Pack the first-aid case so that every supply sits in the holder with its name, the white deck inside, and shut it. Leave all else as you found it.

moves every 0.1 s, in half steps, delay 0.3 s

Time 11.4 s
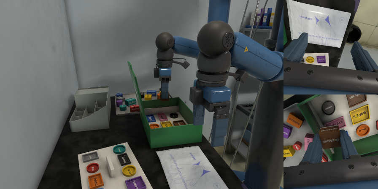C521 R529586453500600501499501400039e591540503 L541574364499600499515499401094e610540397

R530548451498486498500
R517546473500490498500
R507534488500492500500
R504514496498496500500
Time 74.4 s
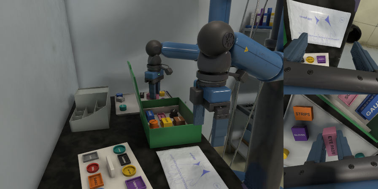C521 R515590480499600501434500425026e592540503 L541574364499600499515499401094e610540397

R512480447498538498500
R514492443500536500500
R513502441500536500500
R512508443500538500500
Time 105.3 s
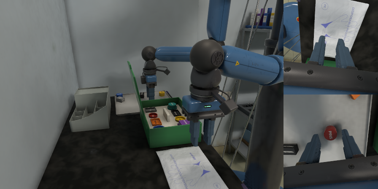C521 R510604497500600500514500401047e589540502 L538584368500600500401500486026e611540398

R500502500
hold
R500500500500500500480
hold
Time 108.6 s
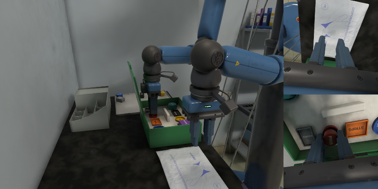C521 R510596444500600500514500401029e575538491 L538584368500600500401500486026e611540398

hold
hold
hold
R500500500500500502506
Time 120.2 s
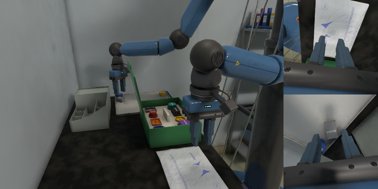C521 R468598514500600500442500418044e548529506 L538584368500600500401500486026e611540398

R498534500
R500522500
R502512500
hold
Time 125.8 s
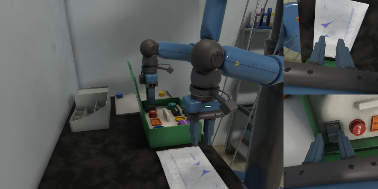C521 R510590465500600499514499401032e582540498 L538584368500600500401500486026e611540398

R530500601
R530500601
R530502601
R530504601
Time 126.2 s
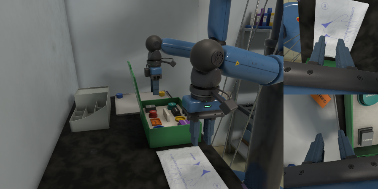C521 R516589487500600500514500401042e594540503 L538584369500600500401500486026e611540398

R530506601
R528512599
R528520597
R524530581
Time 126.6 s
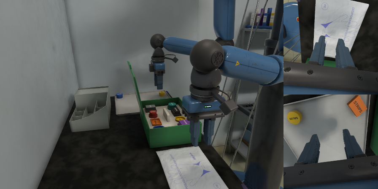C521 R523590509500600499514499401051e602539501 L538584368500600500401500486026e611540398

R516538555
R509534530
R503516512
hold
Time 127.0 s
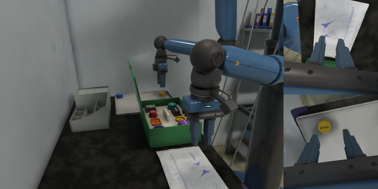C521 R527596527500600499514499401051e602539498 L538584368500600500401500486026e611540398

hold
hold
R500520500
R500538500
R500540502
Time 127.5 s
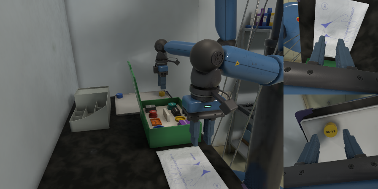C521 R528598528500600500514500401051e602539498 L538584368500600500401500486026e611540398

R500532502
R500522500
R500514500
hold
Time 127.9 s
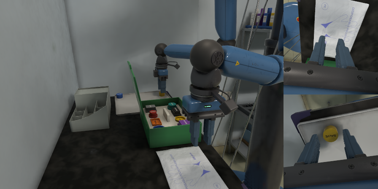C521 R528605528500600500514500401051e601539498 L538584368500600500401500486026e611540398

hold
R500498500500500500480
hold
hold
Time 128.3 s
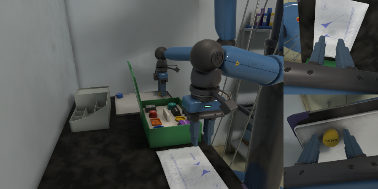C521 R528608528500600500514500401051e601539498 L538584368500600500401500486026e611540398

hold
hold
hold
R500496498
R500474494
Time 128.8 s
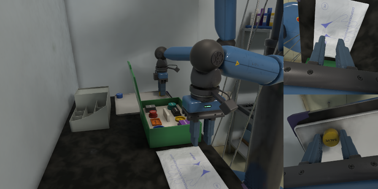C521 R528608528500600500514500401033e601539498 L538584368500600500401500486026e611540398

R501448488
R503432470
R504428450
R507440430
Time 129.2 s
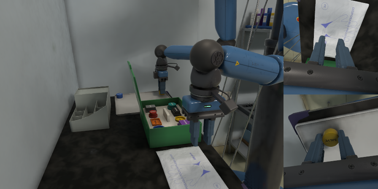C521 R528600526500600500514500401033e602539498 L538584368500600500401500486026e611540398

R508456414
R508474406
R508486402
R506494400
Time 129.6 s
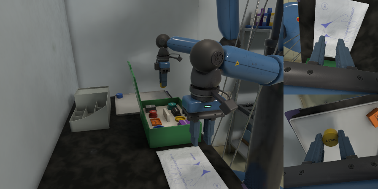C521 R529589512500600501514501401033e608538500 L538584368500600500401500486026e611540398

R508498400
R508502400
R508502400
R508502398
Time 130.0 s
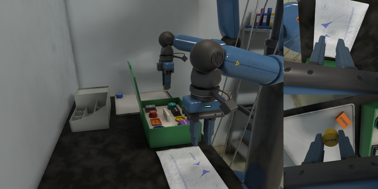C521 R531586490500600501514501401033e609538506 L538584368500600500401500486026e611540398

R508502398
R508502400
R508502400
R506506398
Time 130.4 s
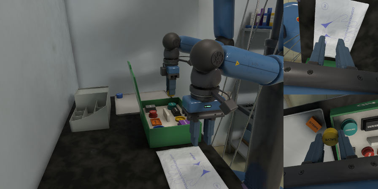C521 R533587468500600501514501401033e601539509 L538584368500600500401500486026e611540398

R506510400
R506514410
R507520422
R504526444
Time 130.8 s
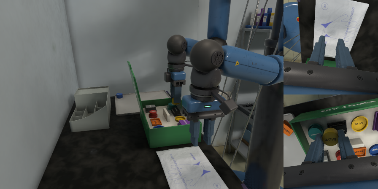C521 R535588446500600501514501401033e591540502 L538584368500600500401500486026e611540398

R503526466
R501518486
R500506496
hold
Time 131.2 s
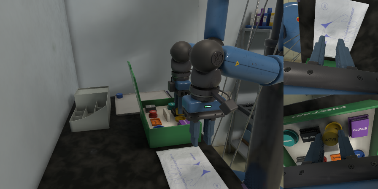C521 R537593433500600501514501401033e586540496 L538584368500600500401500486026e611540398

hold
R498504500
R496510500
R498516500
R500516500
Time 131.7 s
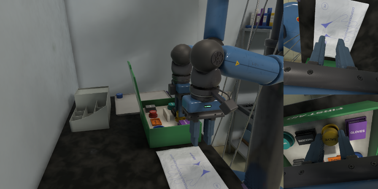C521 R537594433500600500514500401033e585540496 L538584368500600500401500486026e611540398

R500512502
R500508500
hold
hold
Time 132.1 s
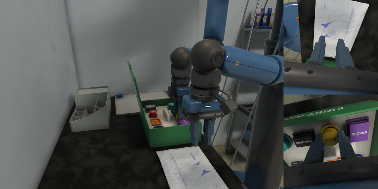C521 R536597433500600500514500401033e585540496 L538584368500600500401500486026e611540398

R500500500
hold
hold
hold
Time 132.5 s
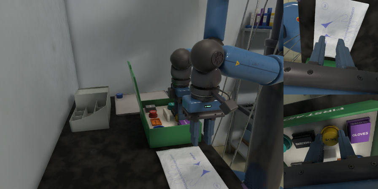C521 R536598433500600501514501401033e585540496 L538584368500600500401500486026e611540398

R500500500500500500506
hold
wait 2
R500488500
R500464500
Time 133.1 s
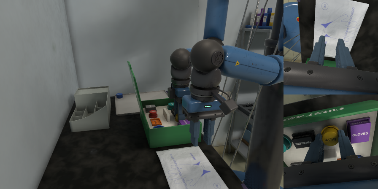C521 R536598433500600501514501401039e585540496 L538584368500600500401500486026e611540398

R493454514
R468468547
R447486574500500500516
R442496585
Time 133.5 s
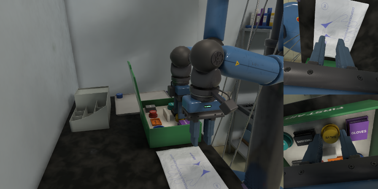C521 R535591434500600500514500401039e585540496 L538584368500600500401500486026e611540398

R440500587500500500500
R440500587
R440500585
R440500585
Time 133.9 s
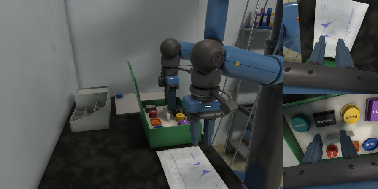C521 R523590452500600500514500401039e586540499 L538584368500600500401500486026e611540398

R440502585
R440502587
R438500587
R438500587
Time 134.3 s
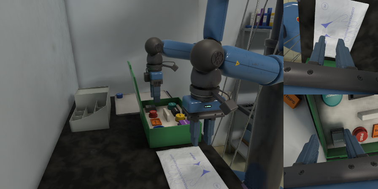C521 R509590470500600500514499401055e583540499 L538584368500600500401500486026e611540398

R438500585
R440500585
R440500587
R438500587
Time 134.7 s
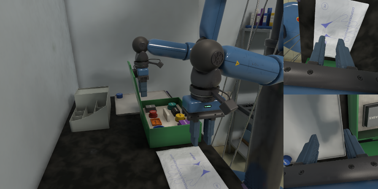C521 R497590487500600499514499401055e574538500 L538584368500600500401500486026e611540398

R440502585
R440504585
R440510585
R443518581
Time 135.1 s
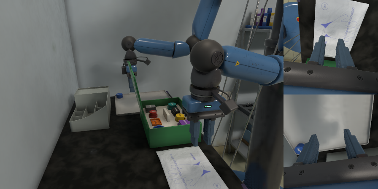C521 R483590505500600500514500401055e561535504 L538584368500600500401500486026e611540398

R451526570
R466534550
R479534527
R492518510
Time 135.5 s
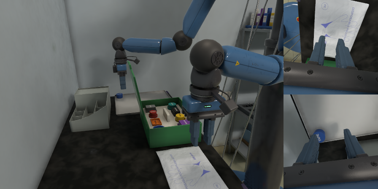C521 R470593524500600500514500401055e547528511 L538584368500600500401500486026e611540398

hold
hold
R500500498
hold
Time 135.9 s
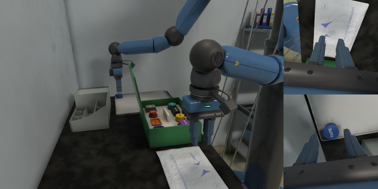C521 R466599529500600500514500401055e543526513 L538584368500600500401500486026e611540398

R498506500
R496522498
R496534498
R498534498
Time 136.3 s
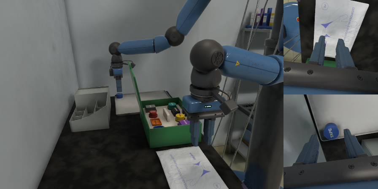C521 R466599529500600500514500401055e543526512 L538584368500600500401500486026e611540398

R500526500
R500518500
R500510500
hold
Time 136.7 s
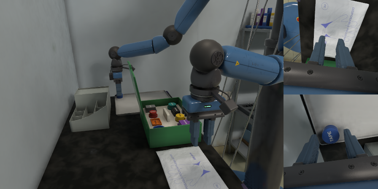C521 R465607529500600500514500401055e540524513 L538584368500600500401500486026e611540398

R500500500
R500500500500500500480
hold
hold
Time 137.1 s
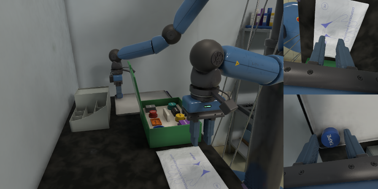C521 R465608529500600500514500401055e539523513 L538584368500600500401500486026e611540398

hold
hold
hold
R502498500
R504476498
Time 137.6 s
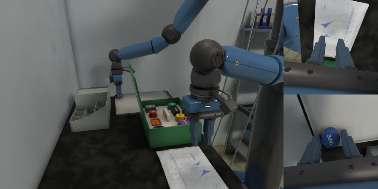C521 R465608529500600500514500401037e539523513 L538584368500600500401500486026e611540398

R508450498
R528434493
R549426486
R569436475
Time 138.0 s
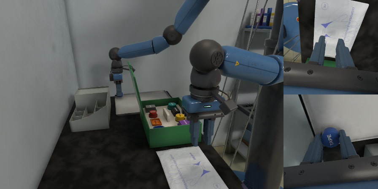C521 R466601528500600500514500401037e542526512 L538584368500600500401500486026e611540398

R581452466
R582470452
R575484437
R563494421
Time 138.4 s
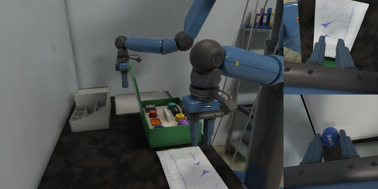C521 R480589524499600500514500401037e559534508 L538584368500600500401500486026e611540398

R548498412
R538500406
R532502403
R526500401
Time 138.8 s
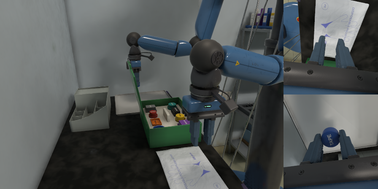C521 R495586505500600501514501401037e573538503 L538584368500600500401500486026e611540398

R522500399
R520500399
R520500399
R518500399
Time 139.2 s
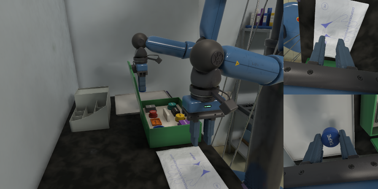C521 R501586485500600501514501401037e578539500 L538584368500600500401500486026e611540398

R516500397
R514500397
R514500399
R516500399
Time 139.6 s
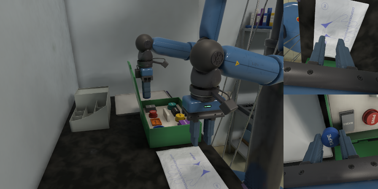C521 R505586463500600501514501401037e577539496 L538584368500600500401500486026e611540398

R516500397
R514502397
R514506399
R514512407
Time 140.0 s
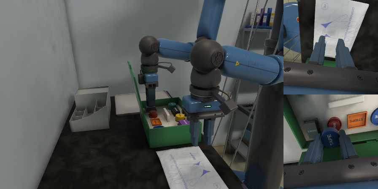C521 R509587441500600501514501401037e572537488 L538584368500600500401500486026e611540398

R512516417
R507522440
R504526464
R503520482
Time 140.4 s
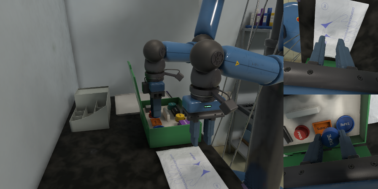C521 R512589420500600501514501401037e567533478 L538584368500600500401500486026e611540398

R502506496498500500500
hold
R500500502
hold
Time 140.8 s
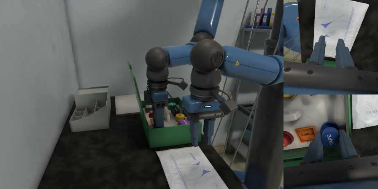C521 R513593415500600500514500401037e566532475 L538584368500600500401500486026e611540398

R502508502
R504516502
R504518502
R500516502
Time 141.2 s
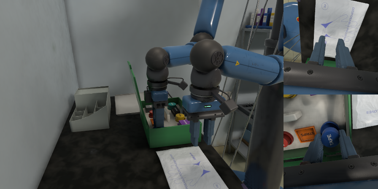C521 R513594415500600500514500401037e566532475 L538584368500600500401500486026e611540398

R500514500
R500508500
R500504500
hold
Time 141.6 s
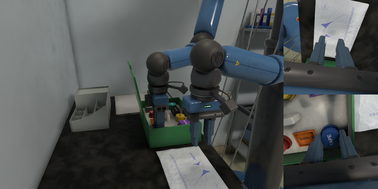C521 R514598415500600500514500401037e566532475 L538584368500600500401500486026e611540398

hold
R500500500500500500506
hold
hold
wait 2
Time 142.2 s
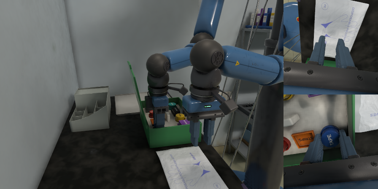C521 R514598415500600500514500401037e566532475 L538584368500600500401500486026e611540398

hold
R500496500
R500476500
R502454502
R509452530500494500500
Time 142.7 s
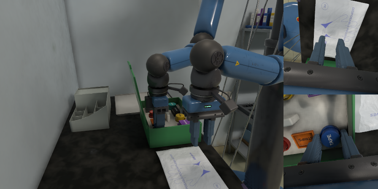C521 R514598415500600500514500401043e566532475 L538584368500600500401500486026e611540398

R519462561500486500504
R524478583500482500500
R526490593502480500500
R528496597502478500500
